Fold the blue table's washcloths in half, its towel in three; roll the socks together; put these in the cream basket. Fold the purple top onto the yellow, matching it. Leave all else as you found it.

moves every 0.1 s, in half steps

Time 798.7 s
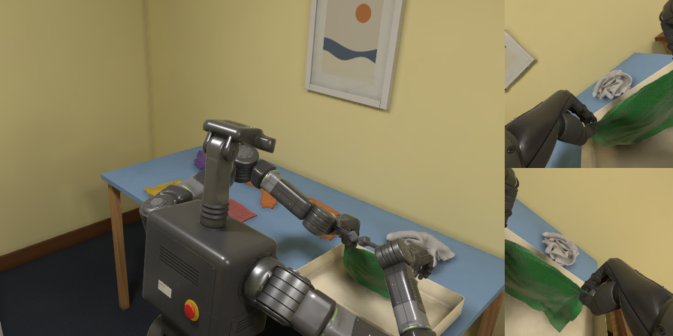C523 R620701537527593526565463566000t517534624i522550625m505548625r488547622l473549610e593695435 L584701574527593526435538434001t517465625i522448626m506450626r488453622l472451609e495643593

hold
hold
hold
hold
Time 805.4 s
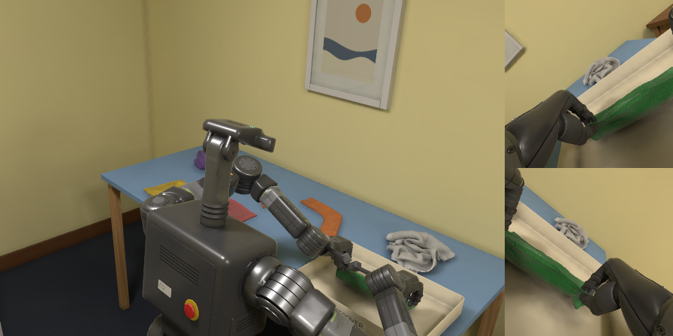C523 R613720530522595522567468567000t517534624i522550625m505548625r488547622l473549610e588699426 L579719568522595523433532433001t517465625i522448626m506450626r488453622l472451609e498653593

R486518488496500504500 L484520488496500504500
R486520488 L484520488
R486518488496500502500 L486522488498500502500
R486520488496500502500 L486522488498500504500
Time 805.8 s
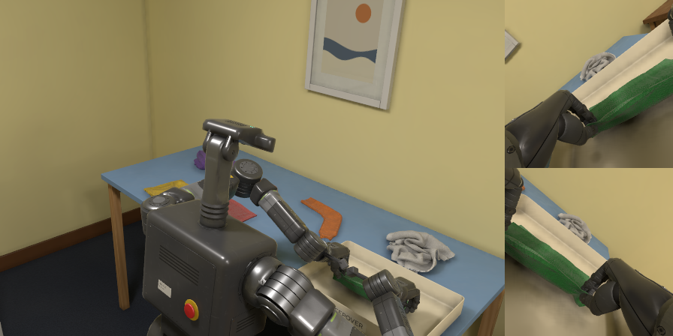C523 R611724528521596520568471568000t517534624i522549625m505548625r488547622l473549610e587699423 L576724566520596521433529432001t517465625i522448626m506450626r488453622l472451609e498656593

R488518490 L486520490e504508498
R490512494498500502500 L490512492498500502500e504502498
L494504496
hold
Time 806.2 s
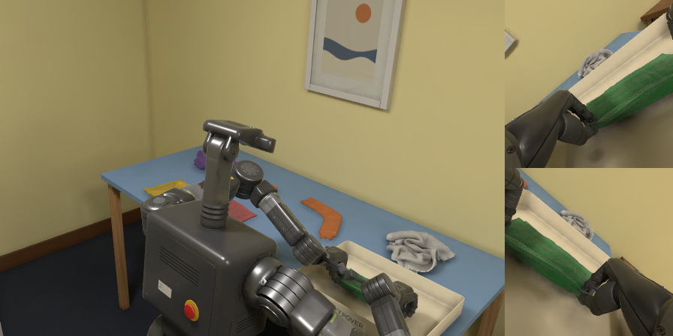C523 R610726527520596519568473568000t517534624i522549625m505548625r488547622l473549610e586699422 L575726564519596520432527432001t517465625i522448626m506450626r488453622l472451609e499657592

hold
Rt501531487i497481491 Lt502467485i497521490
Rt500521493i498491496m499499498r499506500l498505501 L498498502t501477491i498510496m499502497r499493501l498494501
R500496500500500502500t498502499i499508500m499511500r499515501l497516501 L498498502498500500500t499498498i499494500m498488499r499479502l498483501
Rt498487500i500519500m499520501r499523500l499524500 Lt499513500i500482499m499481501r500479500l500477501
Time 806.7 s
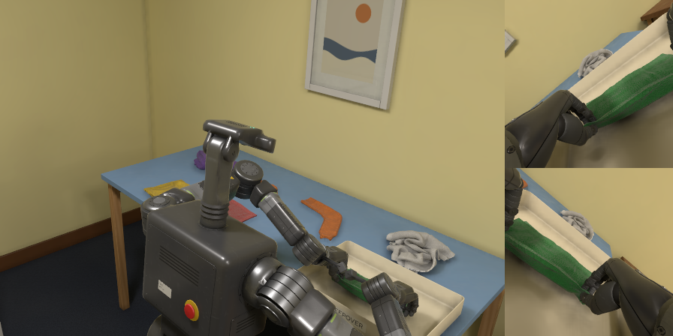C523 R610726527519596519568473568004t517535624i521555626m504554625r487557622l470559611e586699422 L575726565519596519432527432005t516464624i521444626m504443625r487440623l470441610e498657592

Rt498484501i500519500m500522500r500518500l501520499 L498498500498500502500t499516500i499482500m499485500r500482499l501483500
R498496500498500500500t498484501i500517499m500516500r501508499l502511499 L498496500t499516501i500484499m500487500r501491498
R496494500t500494500i500507499m500507499r501505499 Lt500506500i500493499m500494499l502495499
R496494500498500502500t500499500 L498496500498502500500t500501500i500498499
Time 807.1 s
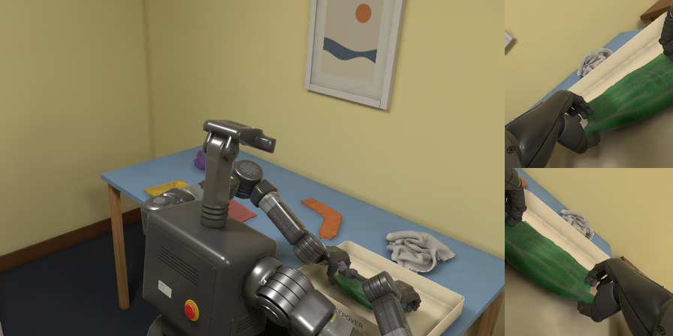C523 R610726527518597518568474568038t515520624i521573625m504573625r487571621l472574610e586699423 L575726565518597518432526431038t515480625i521427625m504428625r488428621l472427610e498657593

Rr500503500 L498496500r500499500l501497499
R498496502t500501500 Li500501500
L498496500498500502500
hold
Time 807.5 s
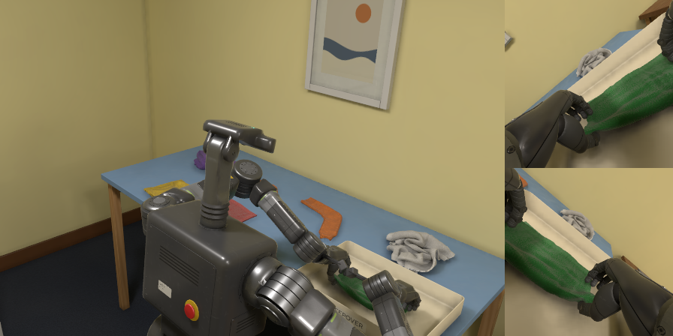C523 R610726527517597518568475568037t515521625i521573625m504573625r487573622l472574610e587699423 L575725565517597517431524432037t515479625i521428625m504427625r488427621l473425609e498656593

R498496500500500502500
hold
hold
hold
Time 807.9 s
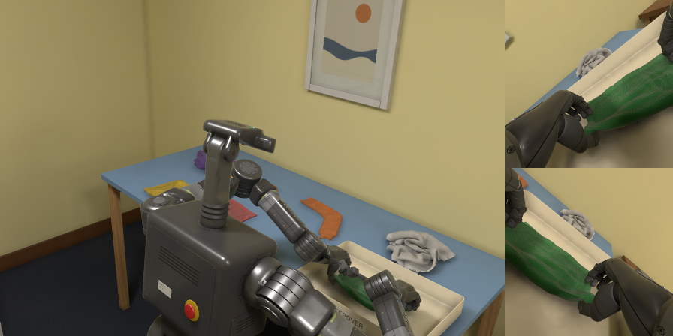C523 R610725527516597518569476568037t515521624i521573625m504573625r487573622l472574610e587699423 L575725565517597517431524432037t515479625i521428625m504427625r487427621l473425609e498656593

R494470496494500502500 L494470496496500504500
R490442494490500506500 L490442492494500508500
R490424498490500508500 L490424496492500508500e488450504
R490426506490500508500 L490428504492500508500
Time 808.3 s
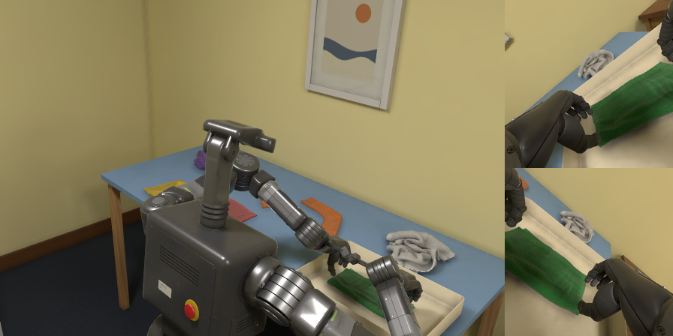C523 R609715526513598512570482570037t515521624i521573625m504573625r487573622l472574610e590695426 L573715564513598513430518431037t515479625i521428625m504427625r487427621l473425609e496651594

R486424520492500508500 L486426514492500508500
R482426530492500508500 L480426524492500508500
R476428540492500508500e524492590 L474428534492500508500
R474438542492500506500e520492592 L468438538492500508500
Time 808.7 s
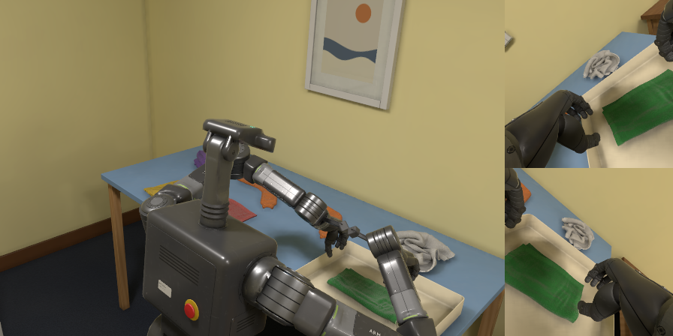C523 R605701532507600507570490570037t515521624i521573625m504573625r487573622l472574610e595692440 L570701569507600507429510430037t515479625i521428625m504427625r487427621l473425609e489643598

R470452544492500506500e516490586 L466452540494500506500
R468468542494500506500e514478570 L464468540494500506500
R466482542496500504500e512472554 L464480540
R464488542e510470546 L462488540498500502500
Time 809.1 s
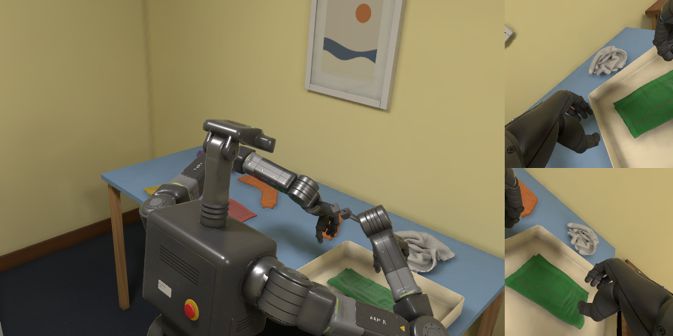C523 R599696540504600503571495571037t515521624i521573625m504573625r487573622l472574610e598689455 L563695577504600504429505430037t515479625i521428625m504427625r487427621l473425609e480639603

R462490544498500502500e508470548 L460492542498500502500
R460492546e506468550 L458492546
R456494550e506462550 L456492550498498502500
R454494552500500502500e504460552 L454494550
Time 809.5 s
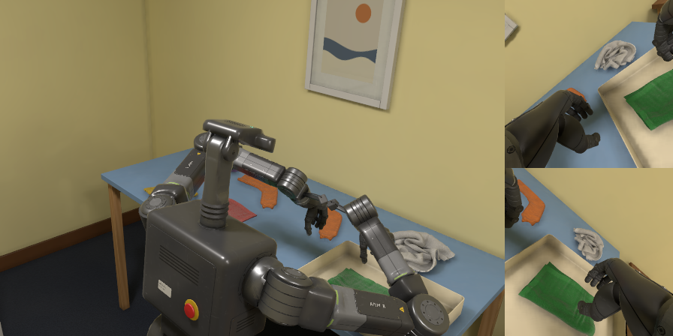C523 R591695550503600502571497571037t515521624i521573625m504573625r487573622l472574610e600682465 L554694586502600502430503429037t515479625i521428625m504427625r487427621l473425609e469639607

R450492554e498462560 L450494554498500502500
R448494554498500502500e494464564 L448496556
R444496556e490464566 L446496558498500502500
R444496558498500502500e486462566 L444496558
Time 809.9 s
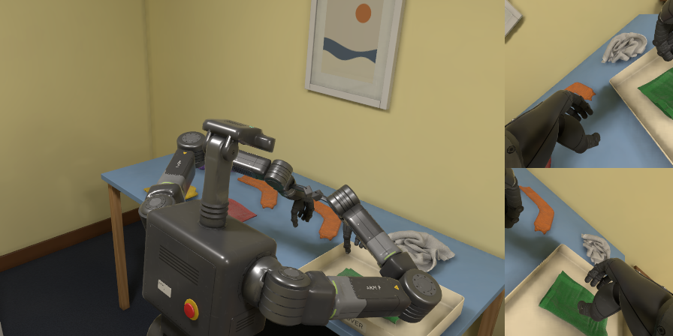C523 R581694561502600500571499571037t515521624i521573625m504573625r487573622l472574610e599675477 L544694597501600501429502429037t515479625i521428625m504427625r487427621l473425609e455641611

R442496562e478470572 L442496562498500502500
R444496558e476472570 L444496560
R460498538e484482546 L462498540
R484498514
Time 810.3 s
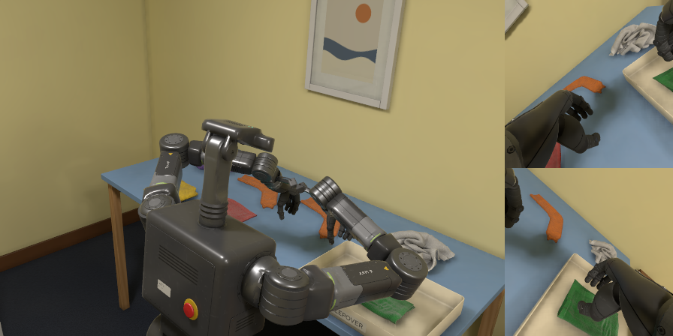C523 R571694571501600500571499571037t515521624i521573625m504573625r487573622l472574610e595669490 L535694608501600500429500429037t515479625i521428625m504427625r487427621l473425609e441643613

L500496498
R502498494500500502500 L502496494
R500498496
hold
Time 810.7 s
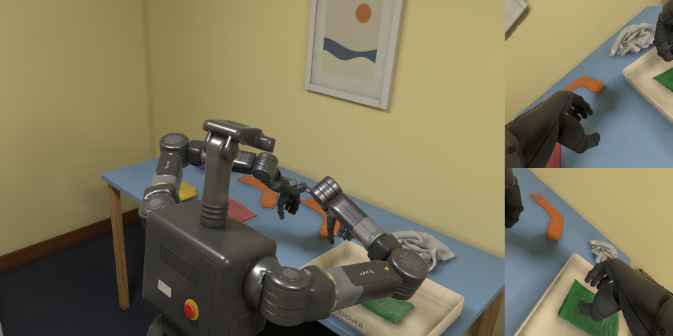C523 R571694571500600499571500571037t515521624i521573625m504573625r487573622l472574610e595669490 L535694607501600500429501429037t515479625i521428625m504427625r487427621l473425609e441643613

B500502500
B500507500
B500515500
B500523500
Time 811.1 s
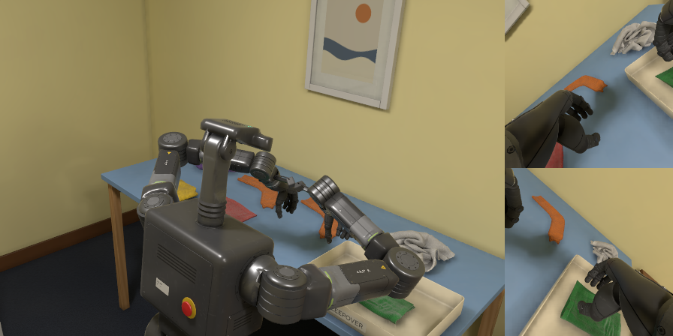C523 R569694574500600500571500571037t515521624i521573625m504573625r487573622l472574610e593669492 L533693610500600501429501429037t515479625i521428625m504427625r487427621l473425609e439643615

B500530500
B500537499
B500544499
B500549499
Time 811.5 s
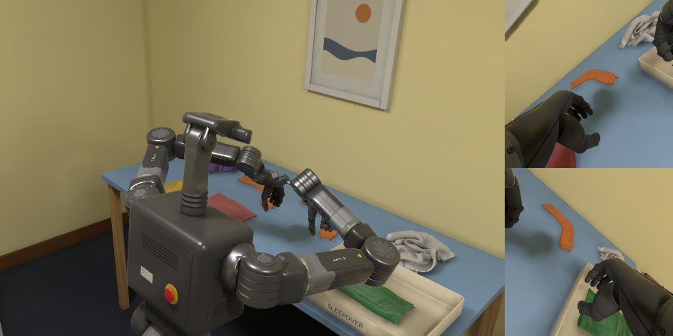C523 R557694586500600500571500570037t515521624i521573625m504573625r487573622l472574610e581669503 L520694622500600500429501429037t515479625i521428625m504427625r487427621l473425609e428643626

B500554500
B500558500
B500562500
B500564499
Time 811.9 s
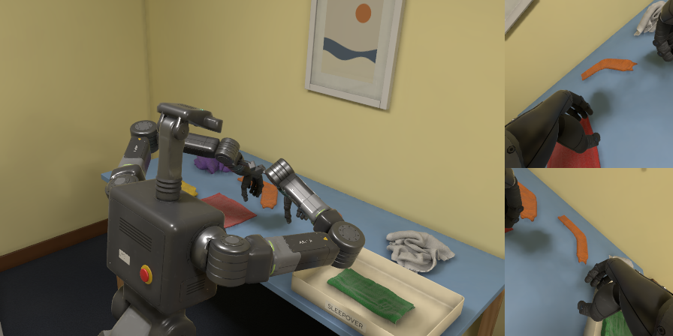C523 R538694604500600500571500570037t515521624i521573625m504573625r487573622l472574610e564669520 L502694640501600500429501430037t515479625i521428625m504427625r487427621l473425609e410643643

B500566499
B500566499
B500565500
B500564500
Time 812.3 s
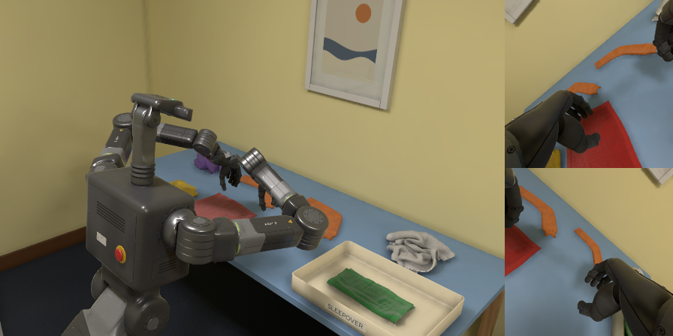C523 R518694625500600499571500570037t515521624i521573625m504573625r487573622l472574610e543669541 L482694661501600500429501430037t515479625i521428625m504427625r487427621l473425609e390643664

B500561500
B500558499
B500554499
B500549500
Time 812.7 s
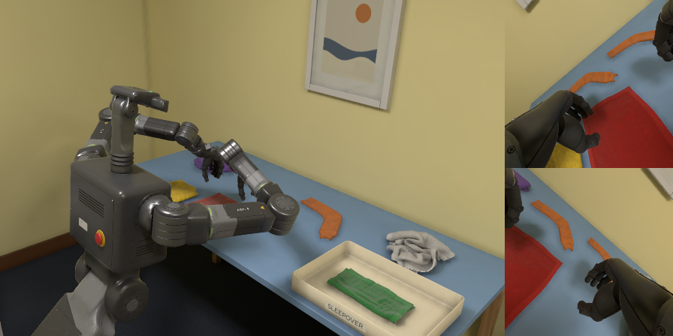C523 R500694642500600499571500570037t515521624i521573625m504573625r487573622l472574610e525669558 L464694678501600500429501430037t515479625i521428625m504427625r487427621l473425609e372643682

B500544500
B500537499
B500530500
B500524500
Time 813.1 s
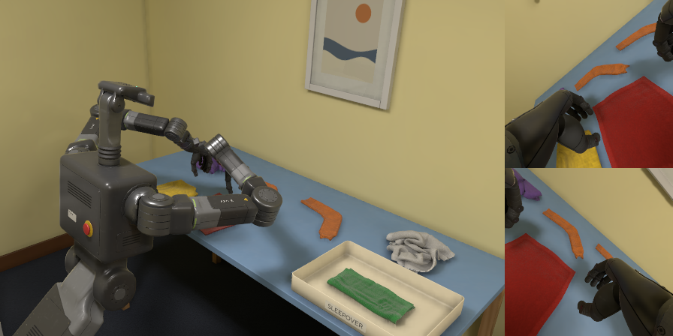C523 R490694653500600499571500570037t515521624i521573625m504573625r487573622l472574610e514669570 L454694689501600500429501430037t515479625i521428625m504427625r487427621l473425609e361643694

B500516500
B500508500
hold
hold
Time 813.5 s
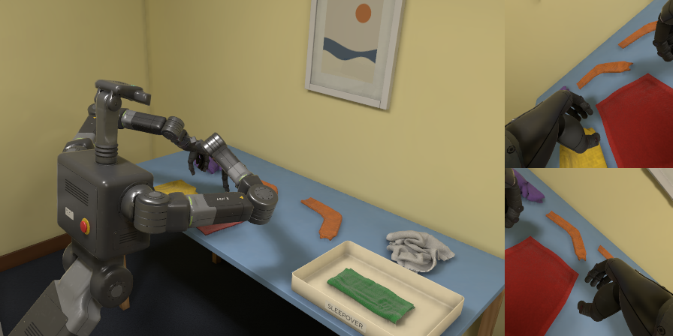C523 R488694655500600499571500570037t515521624i521573625m504573625r487573622l472574610e511669573 L452694691501600500429501430037t515479625i521428625m504427625r487427621l473425609e358643697

hold
hold
hold
hold
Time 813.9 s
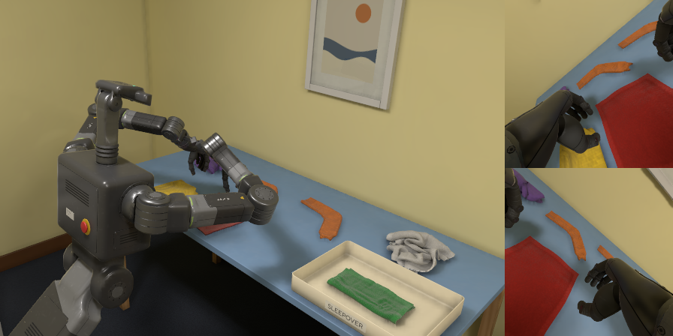C523 R487694655500600499571500570037t515521624i521573625m504573625r487573622l472574610e510669573 L451694691501600500429501430037t515479625i521428625m504427625r487427621l473425609e357643697

hold
hold
R498524500500502500500t500497500i500503501m500503501r500504500l500504500 L500524502500502500500t500503500i500496500m500497500r500496500l500497500
R494550502500504500500 L500550508500504500500m500496500
R490568504500504500500m500503500 L498570512500504500500m500497500l500497500
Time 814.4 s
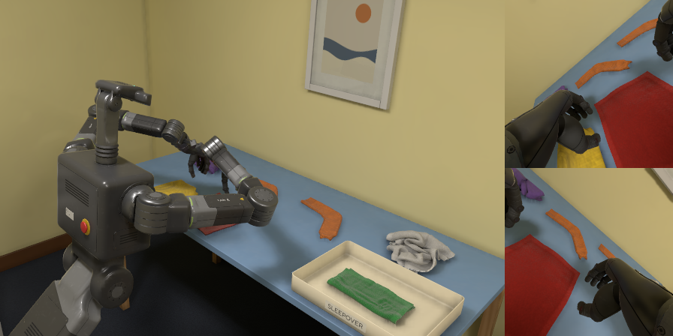C523 R487699655500600499572500569041t515519624i521575626m504575626r487576622l472577610e510671574 L451698692500600500428500431041t515481625i521425625m504425625r487424621l472423609e357645698

R490566506502504500500i500501500 L498566512500504500500
R490566504502504500500 L498566512500504500500
R492566504502506500500 L500564512500506500500e502524502
R492566504500506500500 L500566512
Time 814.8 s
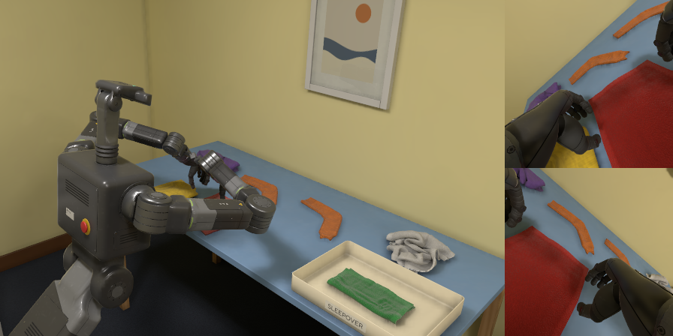C523 R485712657500600500574500567043t515518624i521576626m504576625r487577622l472578610e509678574 L451712695500600500426500433043t515482625i521424625m504424625r487423621l472421609e357652698

R494562504 L500562510502504500500
R496538502500502500500 L498540506
L498514500500502500500
hold
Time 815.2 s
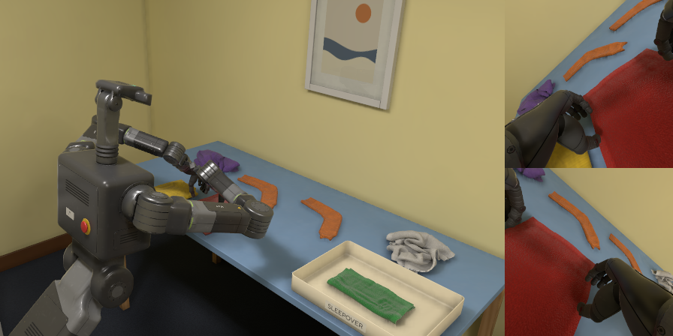C523 R484721658500600500576500565043t515518624i521576626m504576625r487577622l472578610e507682574 L451721697500600500424500435043t515482625i521424625m504424625r487423621l472421609e357655699

hold
hold
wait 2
R502500496 L502496496
hold
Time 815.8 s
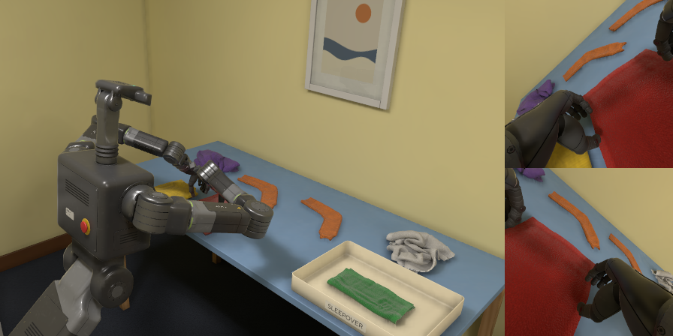C523 R485721658500600500576500565043t515518624i521576626m504576625r487577622l472578610e507682574 L451721696500600500424500435043t515482625i521424625m504424625r487423621l472421609e357655699

hold
R500498496 L502498498
hold
L500498498
R500504498 L500504498
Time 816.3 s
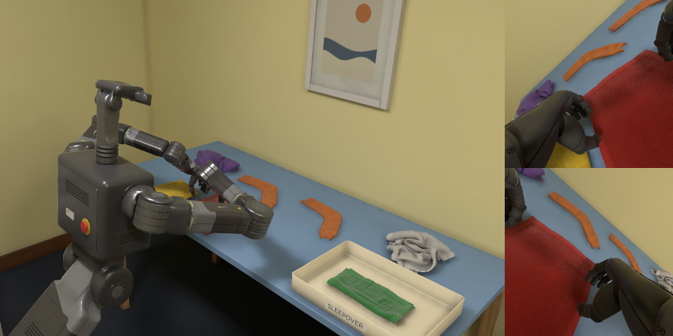C523 R485721657500600500576500565043t515518624i521576626m504576625r487577622l472578610e507682574 L452721696500600500424500435043t515482625i521424625m504424625r487423621l472421609e357655699

R500512496e498516496 L500514496
R502522496 L500522494
R502524496 L500526494
R502524496 L500526496
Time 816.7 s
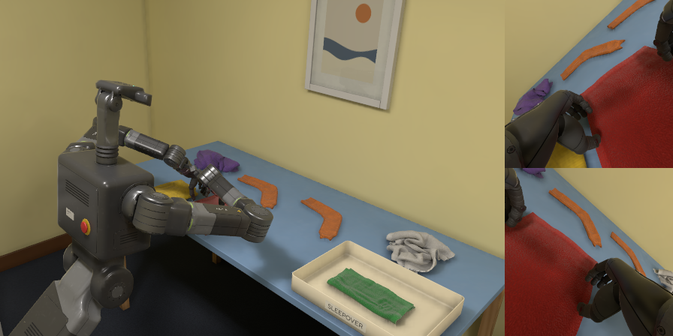C523 R485725657500600500576500565043t515518624i521576626m504576625r487577622l472578610e507685573 L452725696500600500424500435043t515482625i521424625m504424625r487423621l472421609e358658699

R500524494 L500526496
R500520494 L500520496
hold
R500502498502502502500
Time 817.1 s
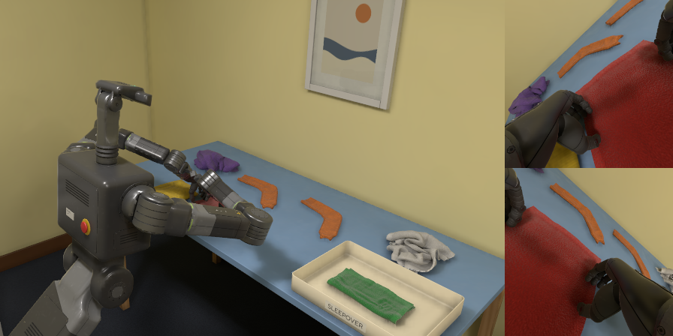C523 R485729657500600500576500565043t515518624i521576626m504576625r487577622l472578610e507687572 L452729696500600500424500435043t515482625i521424625m504424625r487423621l472421609e358660699

hold
R500498498500500500500
hold
L500498498
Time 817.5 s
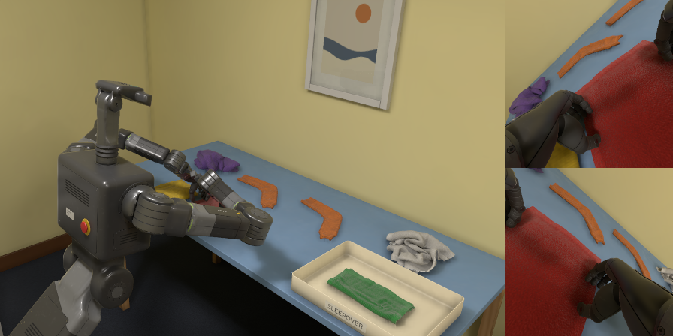C523 R485730657500600500576500565043t515518624i521576626m504576625r487577622l472578610e507687572 L452729696500600500424500435043t515482625i521424625m504424625r487423621l472421609e358660699

hold
R500500498 L500500498
R500502498 L500502498
R500506498 L500504498
R500506498 L500506498
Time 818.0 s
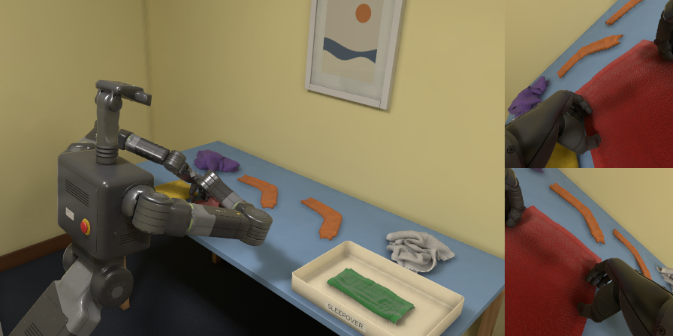C523 R485730657500600500576500565043t515518624i521576626m504576625r487577622l472578610e506687572 L452730696500600500424500435043t515482625i521424625m504424625r487423621l472421609e359660699

R500506498 L500506498
hold
hold
Rt500505500i500494500m500496501r500495500l500497500 Lt500494500i500504501m500504501r500505500l500505500
hold
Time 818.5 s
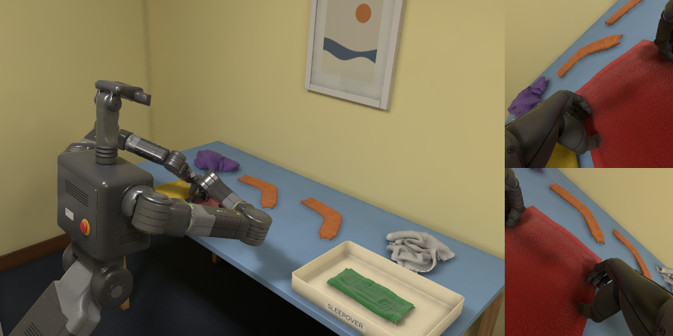C523 R485730657500600500576500565042t515518624i521575626m504575625r487576622l472578610e506687572 L452730696500600500424500435043t515483625i521425625m504425625r487424621l472422609e359661699

Ri500494500m500495500r500495500l500497500 Li500505500m500505500r500505500l500505500
Rt500505500i500494500m500495500r500495500l500497500 Lt500494500i500507500m500506500r500505500l500505500
R498506496t500505500i500494500m500495500r500495500l500496500 Lt500495500i500507500m500506500r500505500l500505500
Ri500493500m500495500r500495500 Lt500495500i500506500m500505500r500505500l500505500
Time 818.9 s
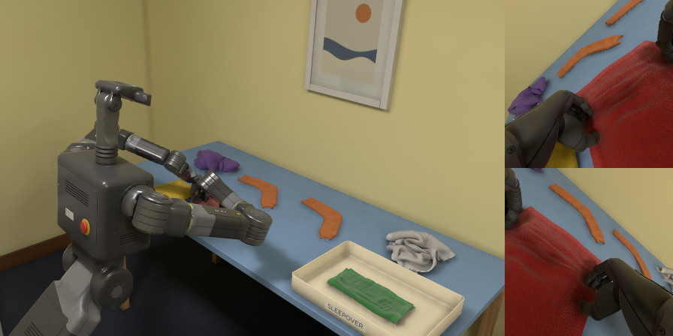C523 R485730657500600500576500565031t515523625i521568626m504569625r487569622l472573610e506687572 L452730696501600500424500435030t515477625i521431626m504432625r487431621l472429609e359661699

Rt500505500i500493500m500495500r500495500l501495500 Lt500494500i500507500m500505500r500505500l500505500
R500504496t500506499i500493499m500495500r500495500l501495500 Lt501494500i500507500m500505500r500505500l500505500
Ri500492499m500495500r500495500l500494500 L498504498t501494500i500507500m500505500r500505500l500505500
Rt500505499i500493499m500495500r500495500l500494500 Lt501493499i500508499m500505500r500505500l500505500
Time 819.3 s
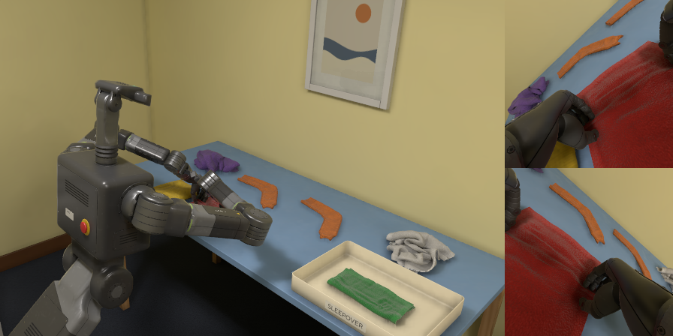C523 R485730657500600500576500565019t515528624i521561625m504563625r487563622l473567610e506687572 L452730696500600500424500435019t515472625i521438626m504438625r487437621l472436609e359661699

Rt500504500m500496500r500495500l500494499 Lt500493499i500508499m500505500r500505500l500505500
R498504496i500495500m500496500r500495500l500494499 L496504496t500494499i500507499m500505500r500505500l500505500
Rt500504500i500495500m500496500r500495500l500494500 Lt500495500i500506500m500505500r500505500l500505500
R498506496t500505500i500495500m500496500r500495500 Lt500495500i500506500m500505500r500505500l500505500
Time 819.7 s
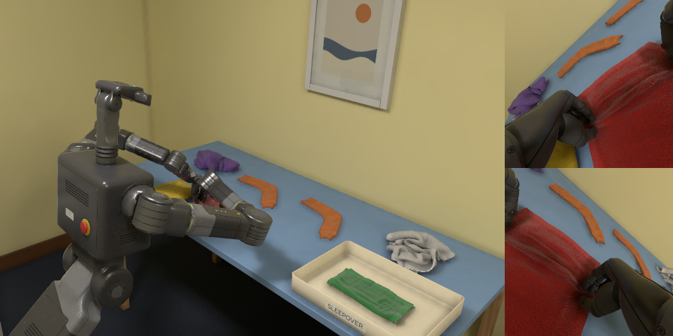C523 R485730657500600500576500565011t515530624i521556626m504558625r487557622l472560609e506687572 L452730696500600500424500435008t515467625i521445626m504443626r487444622l472442609e359660699

Rt500505500i500494499m500496500r500495500l500495500 Lt500495500i500507499m500506500r500505500l501505500
Rt500506500i500493499m500496500r500495500l500494500 L498506498t500498500i500508498m500506500r500505500l501505500
Rt500502499i500498499m500495500r500494500l500494500 Lt500498499i500504499m500507499r500505500l500505500
R500506496m500495500r500495500l500495500 Lm500508499r500505500l500505500
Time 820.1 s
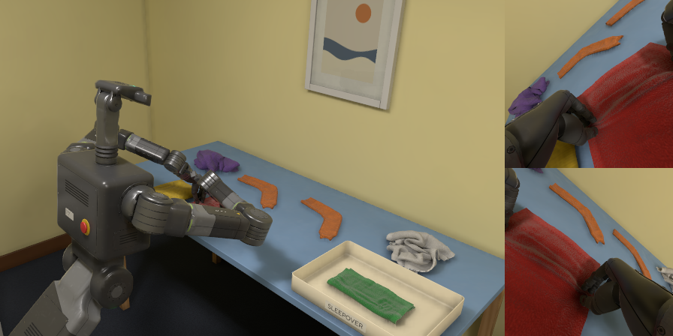C523 R485730657500600501576500565006t515532625i522553626m504554625r487550622l472553609e506687572 L452730696501600500424501435005t515468625i522448626m504447627r487450622l472448609e359660699

Rt500501499i499499499m500495500l501496500 Lt501483495i499510496m500505497
Rm500495500 Lt502472490i498516494m501506496
R498504496t501508498i500495498m500499499 Lt504463484i497520491m501508494
Rt502520494i499489495m500496497 L496504498
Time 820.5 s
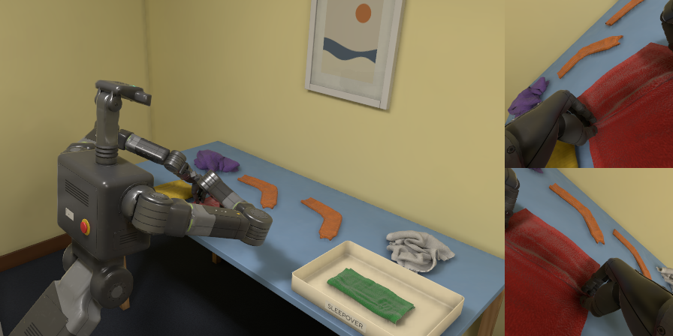C523 R485730657500600500576500565004t515530624i521550625m504550626r487547622l473549610e507687572 L452730696501600500424500435002t515465625i521448626m504448626r487453622l472451609e359660699

Rt504531489i498484493m501494496
R500506496t504533486i498483492m501492496 Lm501510495
Rt504533486 Lt503465484
Ri497482491m500492496 Li496521490
